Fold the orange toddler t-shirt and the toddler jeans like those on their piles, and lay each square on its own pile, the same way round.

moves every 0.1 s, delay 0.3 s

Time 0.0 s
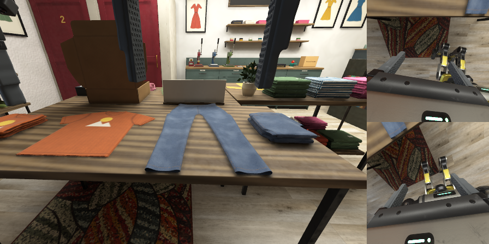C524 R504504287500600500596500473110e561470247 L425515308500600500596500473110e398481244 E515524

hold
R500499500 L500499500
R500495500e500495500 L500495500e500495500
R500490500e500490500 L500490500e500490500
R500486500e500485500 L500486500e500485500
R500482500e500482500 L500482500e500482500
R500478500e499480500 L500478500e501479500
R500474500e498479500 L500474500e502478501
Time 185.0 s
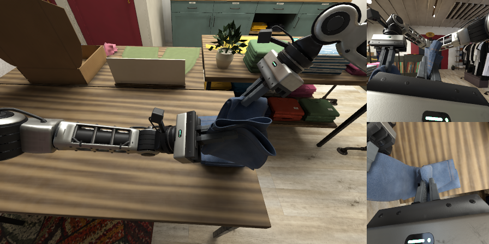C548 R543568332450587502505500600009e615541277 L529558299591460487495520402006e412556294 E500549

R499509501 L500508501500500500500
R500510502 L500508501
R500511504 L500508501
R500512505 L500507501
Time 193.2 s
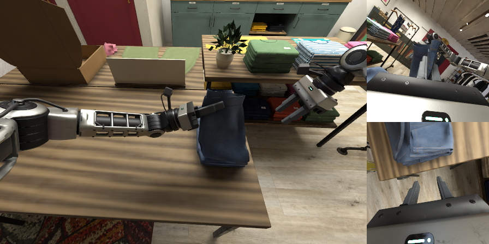C548 R584591339458590502505500600044e622543267 L531572335595471514499453412006e421554299 E500549

L501514518487498503500e509495505
L501515517487498502500
L501516516487498502500
L500517516487498503500
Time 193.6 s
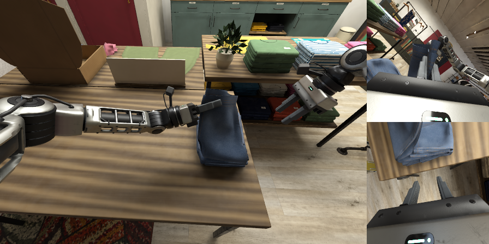C548 R584591339458590502505500600044e622543267 L531578343595479521503436423006e424553300 E500549

L501517515487498503500
L501517514488498502500
L501517512488498502500
L500517510488498502500
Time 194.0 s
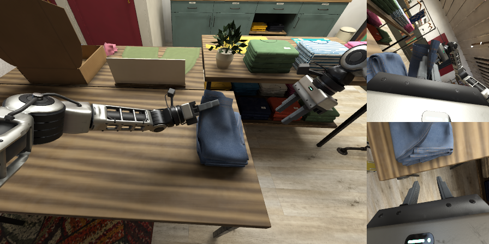C548 R584591339458591502505500600044e622543267 L531585350595487527507423437006e428553302 E500549

L500516509489499502500
L500515508489498503500
L500514507490498503500
L500513505490498502500
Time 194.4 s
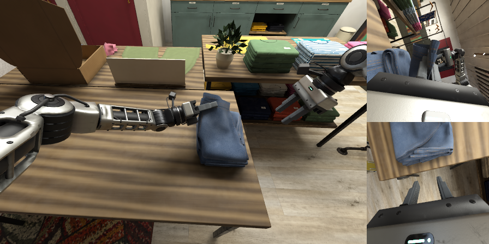C548 R584591339458591502505500600044e622543267 L532592355595494531511413452006e432554302 E500549

L500513505491498502500
L500512504492499502500
L500510504493499501500
L501506502496499501500
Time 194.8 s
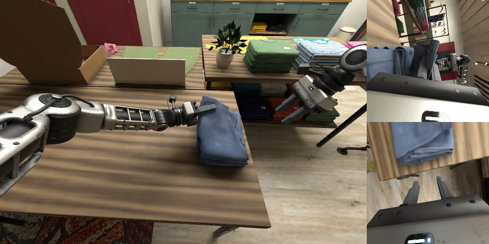C548 R584591339457590502505500600044e622543267 L532598358594503534515407466006e435554303 E500549

hold
L500500500
hold
hold
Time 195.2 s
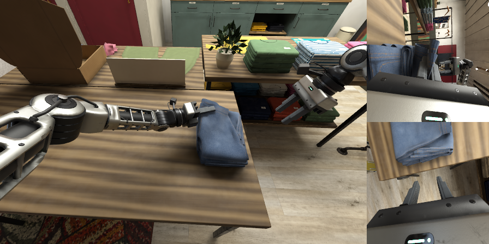C548 R584591339457590502505500600044e622543267 L532602359593507535517405473006e437554303 E500549

hold
L499502500498499500500
L498505500495498500500
L498508500494497500500
L498510501493497501500
L498510501493497501500
L498509501493497501500
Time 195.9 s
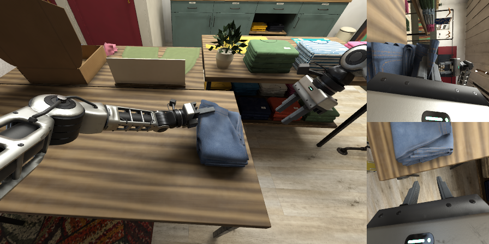C548 R584591339457590502505500600044e622543267 L532603359593508536518405476006e437555303 E500549

L498509500494497501500
L499507500495497501500
hold
hold
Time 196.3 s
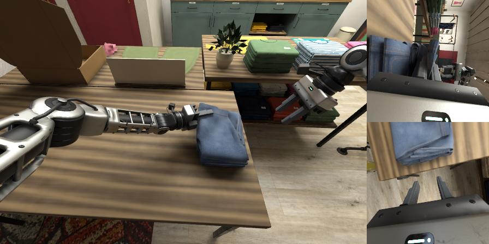C548 R584591339457590502505500600044e622543267 L531608360591514539520403488006e437556302 E500549

hold
L500500500500500500518
hold
hold
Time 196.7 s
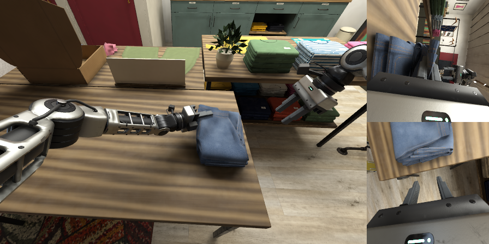C548 R584591339457590502505500600044e622543267 L530609360590516541521403491006e436556302 E500549

hold
L500499500
hold
L500498500
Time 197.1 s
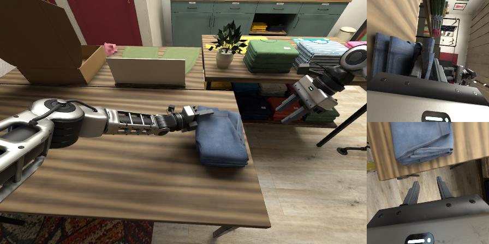C548 R584591339457590502505500600044e622543267 L530609360590516541521403491024e436556302 E500549

L499498500e500496502
L498498500
L498498498
L494498497
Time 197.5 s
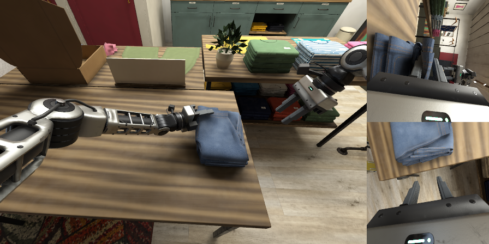C548 R584591339457590502505500600044e622543267 L530608360590516541521403491024e436556302 E500549

L487497496
L479498495
L474498493
L472498491
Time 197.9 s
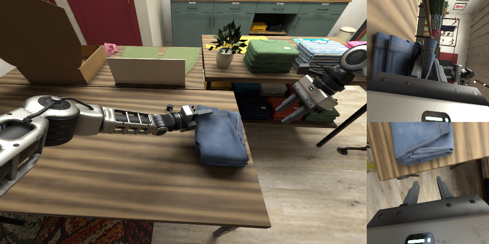C548 R584591339457590502505500600044e622543267 L528608359590516541521403491024e434555302 E500549

L471497490
L473496490
L476494490e479489495
L479492491
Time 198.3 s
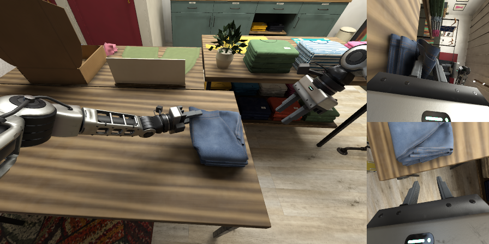C548 R584591339457590502505500600044e622543267 L517607355590516541521403491024e424553300 E500549

L481489491
L483487491
L486485491
L488485492
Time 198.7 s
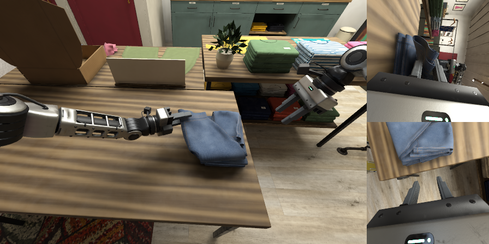C548 R584591339457590502505500600044e622543267 L507604351590516541521403491024e414549298 E500549

L490487494
L493491495
hold
hold
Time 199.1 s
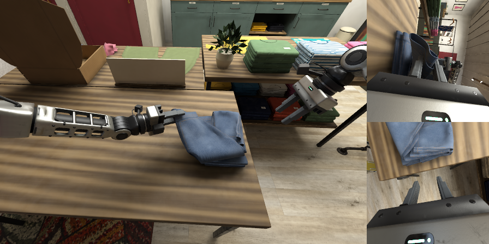C548 R584591339457590502505500600044e622543267 L501598348590516541521403491024e405544294 E500549

hold
hold
hold
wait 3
L500498500501501499494
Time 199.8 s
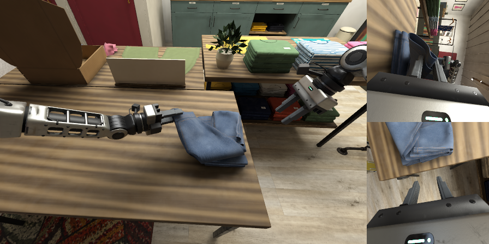C548 R584591339457590502505500600044e622543267 L499596347590516541521403491024e403543293 E500549

L501497500502502498500
L503496501504502497494
L504495501505502496500
L505494501505503495497
L507494502505503495500
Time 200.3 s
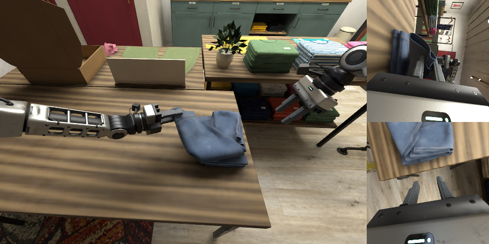C548 R584591339457590502505500600044e622543267 L500595347591513539519402489012e403542293 E500549

L509496503505504496500
L510497503506504497500
L512498503506505498500
L514498503505505499500
